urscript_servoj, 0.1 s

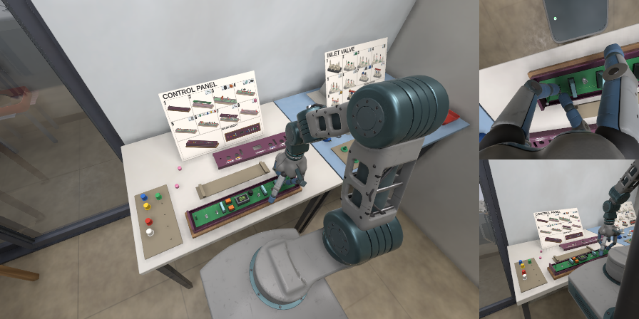R joints 93 -87 14 132 0 33 -37, 338 -196 70, 1 -1 -100, 85 52 0, 5, tips 0 -13 157, 107 0 151, 0 12 158, -107 0 151. Torso joints 594. Base. Head -23 52. Camera 9 134 759, 56 -24 -79, -39 -92 0
servoj([1.6234, -1.5245, 0.2507, 2.3117, 0.0053, 0.5713, -0.6525])
rq_move(246)
set_thumb([0.000, -0.013, 0.157])
set_index([0.107, 0.000, 0.151])
set_middle([0.000, 0.012, 0.158])
set_ring([-0.107, 0.000, 0.151])
set_torso([0.594])
set_base([0.000, 0.000, 0.0000])
set_head([-0.3968, 0.9152])

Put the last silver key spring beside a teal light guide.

servoj([1.6251, -1.5265, 0.2610, 2.3208, 0.0049, 0.5512, -0.6517])
rq_move(255)
set_thumb([0.000, -0.008, 0.155])
set_middle([0.000, 0.004, 0.154])
set_base([0.000, 0.000, 0.0001])
set_head([-0.3947, 0.9152])
